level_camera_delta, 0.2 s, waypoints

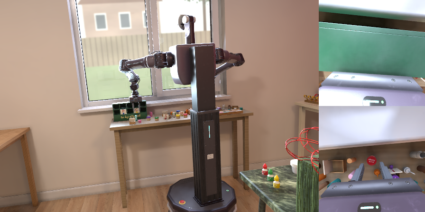R 441 407 2220, -4 97 25, 99 0 14, 46. L -236 385 2075, -1 100 7, 99 0 14, 40. Base. Camera 481, -1 17 98, 100 7 0

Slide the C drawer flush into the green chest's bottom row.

R500500500 L500500496500500500500 B500500500
